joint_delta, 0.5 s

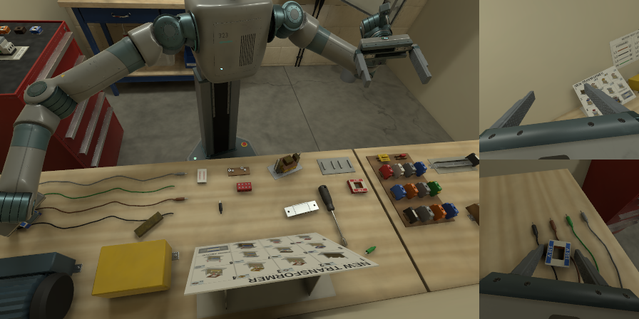R joints 39 74 -44 67 -132 101 120, 396 -857 22, -41 -45 -80, -74 67 0, 79. L joints 44 56 -8 140 -126 63 22, 595 257 445, 88 -46 -7, -46 -86 -22, 128. Torso joints 721. Base. Camera 900 -340 775, -51 27 -82, 38 92 6

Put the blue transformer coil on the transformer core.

R507502501509499510497471 L499500501500500500500500 B500500500
